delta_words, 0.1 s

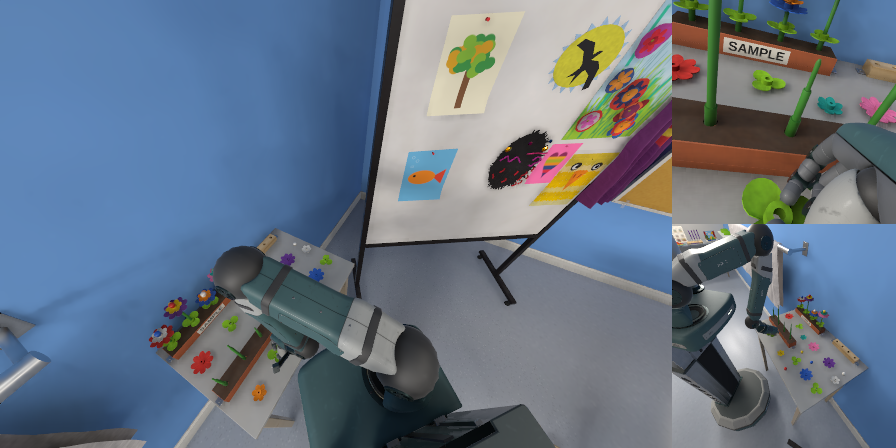R -213 917 196, -23 92 -32, -59 13 80, 7, tips 18 31 107, 18 61 108, 7 44 68. Base. Camera 962, 0 74 67, 100 0 0

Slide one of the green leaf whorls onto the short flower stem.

R left 17 up 50 away 19 cw 2 close 7t500502498i501496498m500500497 B500500500
